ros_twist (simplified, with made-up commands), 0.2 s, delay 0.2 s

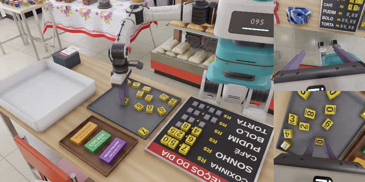R 418 -499 871, -1 1 -100, 100 5 -1, 35. L 266 158 1159, 0 0 -100, 0 -100 0, 128. Base. Camera 1171 -112 1573, -73 -31 -61, -36 93 -5

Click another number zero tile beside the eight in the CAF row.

right_twist: {linear: {x: 0.000, y: 0.000, z: 0.032}, angular: {x: 0.00, y: 0.00, z: 0.00}}
right_gripper: {position: 0.025}
left_twist: {linear: {x: 0.000, y: 0.000, z: 0.000}, angular: {x: 0.00, y: 0.00, z: 0.00}}
left_gripper: {position: 0.128}
cmd_vel: {linear: {x: 0.000, y: 0.000}, angular: {z: 0.00}}
